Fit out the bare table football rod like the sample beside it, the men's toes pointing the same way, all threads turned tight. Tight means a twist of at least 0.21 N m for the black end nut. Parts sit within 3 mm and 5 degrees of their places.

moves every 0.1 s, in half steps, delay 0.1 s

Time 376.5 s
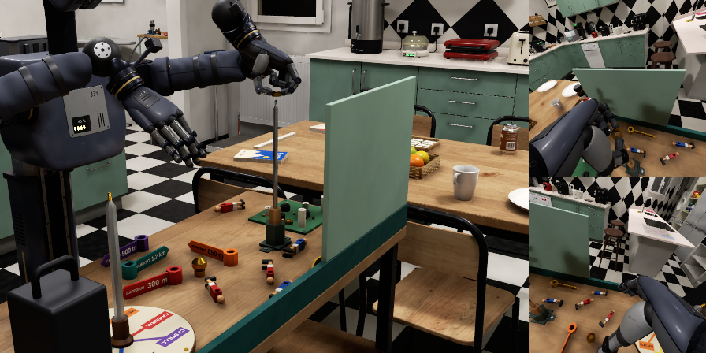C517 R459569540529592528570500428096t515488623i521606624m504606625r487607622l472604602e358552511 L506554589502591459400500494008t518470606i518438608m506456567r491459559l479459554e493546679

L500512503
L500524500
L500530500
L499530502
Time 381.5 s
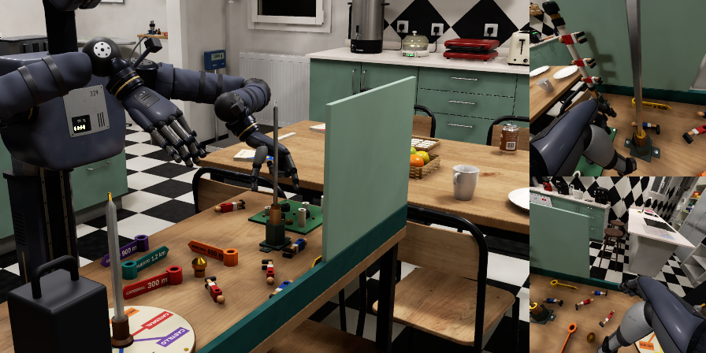C517 R459569540529592528570500428096t515488623i521606624m504606625r487607622l472604602e358552511 L505609601502591459400500494063t517505625i515398625m506457574r490460566l478460559e492572699

Lt498505499
Lt499502499
hold
hold
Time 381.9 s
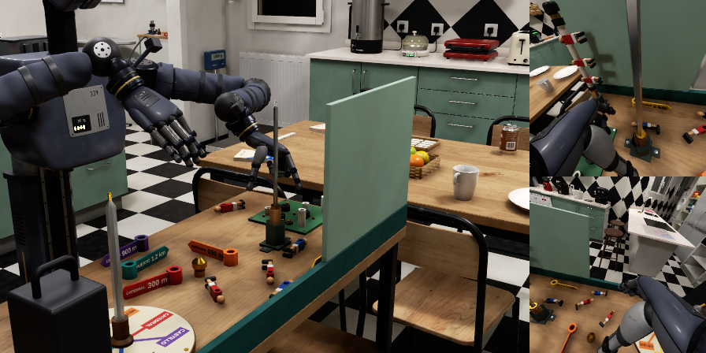C517 R459569540529592528570500428096t515488623i521606624m504606625r487607622l472604602e358552511 L505609601502591459400500494071t515512623i515395624m506457574r490460566l478460559e492572699

hold
L500508516t500489502i500510502
L500518531t500482502i500517502
L500524544500498500500t500484501i500515501
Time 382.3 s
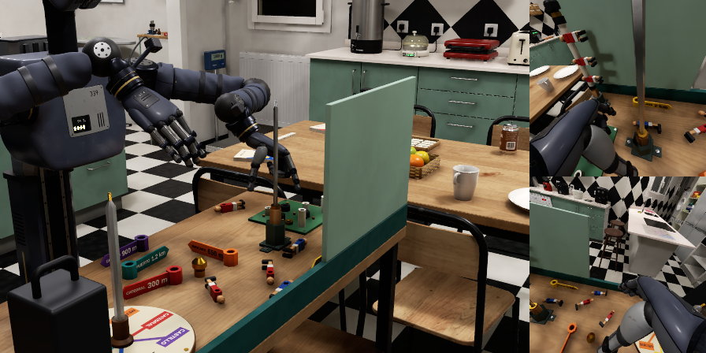C517 R459570539529591528570500428096t515488623i521606624m504606625r487607622l472604602e358552511 L505611604502591459400500494056t515502625i515405626m506457574r490460566l478460559e491572702

L501526550t500489500i500510500
L499528551500498500500t500489500i500510500
L499530551503496500500t500486500i500510500
L499528551i500511500
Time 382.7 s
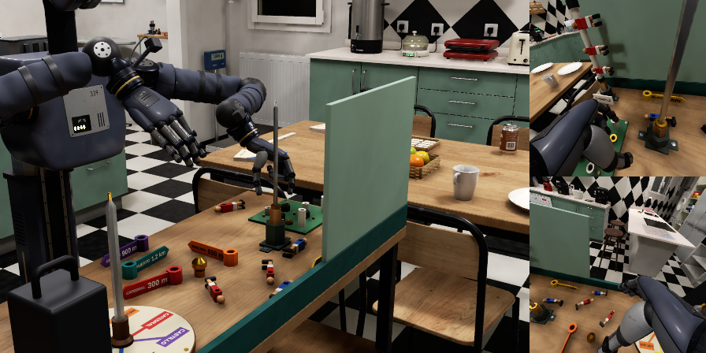C517 R459569540529592528570500428096t515488623i521606624m504606625r487607622l472604602e358552511 L505617615503591460400500492033t515486625i515420626m506457574r490460566l478460559e488573712

L499528551500498500500t500500499i500501500
L499530551500498500500t500495499i500507499m500500499r500500499l501500499
L501528550502498501500t500498500i500504500m500500501r500500501l500501500
L500524544502498501500m500500501
